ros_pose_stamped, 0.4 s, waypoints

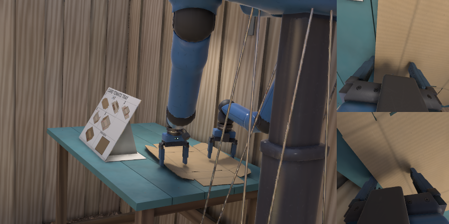R 569 -281 26, 3 3 -100, 40 92 4, 94. L 565 -34 23, 0 -4 -100, -14 -99 3, 94. Base. Camera -868 797 527, 86 -48 -17, -47 -88 7
right_pose: {position: {x: 0.5688, y: -0.2809, z: 0.0260}, orientation: {x: 0.203, y: 0.979, z: 0.019, w: 0.010}}
right_gripper: {position: 0.0940}
left_pose: {position: {x: 0.5646, y: -0.0342, z: 0.0231}, orientation: {x: 0.998, y: -0.068, z: 0.003, w: 0.017}}
left_gripper: {position: 0.0940}
base: {forward: 0.0000, left: 0.0000, turn_left: 0.000}

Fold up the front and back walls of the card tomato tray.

right_pose: {position: {x: 0.5111, y: -0.2539, z: 0.0244}, orientation: {x: 0.222, y: 0.975, z: 0.027, w: 0.007}}
left_pose: {position: {x: 0.5346, y: -0.0224, z: 0.0235}, orientation: {x: 0.992, y: -0.123, z: -0.001, w: 0.026}}
base: {forward: -0.0001, left: -0.0001, turn_left: 0.000}
